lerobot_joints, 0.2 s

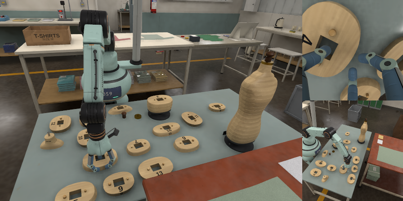R joints 10 55 80 3 35 -17, 563 -100 31, 4 0 -100, 100 8 4, 47, tips 0 -53 146, 18 10 147, -18 11 147. Torso joints 275. Base. Camera 1112 -90 635, -82 29 -49, 31 95 3
{"j1.pos": 9.7, "j2.pos": 55.3, "j3.pos": 80.2, "j4.pos": 3.3, "j5.pos": 34.7, "j6.pos": -16.7, "grip.pos": 33, "thumb_x.pos": 0.0, "thumb_y.pos": -52.8, "thumb_z.pos": 146.4, "index_x.pos": 17.6, "index_y.pos": 10.1, "index_z.pos": 146.7, "middle_x.pos": -18.0, "middle_y.pos": 10.6, "middle_z.pos": 146.8, "t1.pos": 275.2, "forward.pos": 0.0, "left.pos": 0.0, "turn_left.pos": 0.0}

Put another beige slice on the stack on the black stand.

{"j1.pos": 9.7, "j2.pos": 56.6, "j3.pos": 79.6, "j4.pos": 3.4, "j5.pos": 33.8, "j6.pos": -16.7, "grip.pos": 33, "thumb_x.pos": 0.0, "thumb_y.pos": -53.4, "thumb_z.pos": 146.5, "index_x.pos": 17.9, "index_y.pos": 10.3, "index_z.pos": 146.8, "middle_x.pos": -18.2, "middle_y.pos": 10.9, "middle_z.pos": 147.0, "t1.pos": 275.3, "forward.pos": -0.1, "left.pos": 0.0, "turn_left.pos": 0.0}
